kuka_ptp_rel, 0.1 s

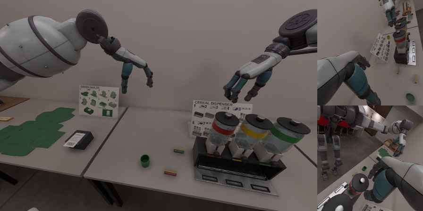R joints 148 38 -121 87 -26 78 96, 675 -127 471, 0 -1 -100, -48 88 -1, 42, tips 22 27 153, 30 89 154, 6 89 154. L joints 121 77 -72 122 96 -76 16, 581 305 484, 0 1 -100, -84 54 0, 110, tips 21 7 153, 30 -123 155, 6 -123 155. Torso joints 483. Base. Camera 196 35 686, 76 33 -56, 39 -92 0

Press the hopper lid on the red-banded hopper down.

R: PTP_REL {A1 0.64, A2 1.26, A3 0.01, A4 2.26, A5 -1.10, A6 -3.07, A7 4.28}
L: GRIP(109.6)
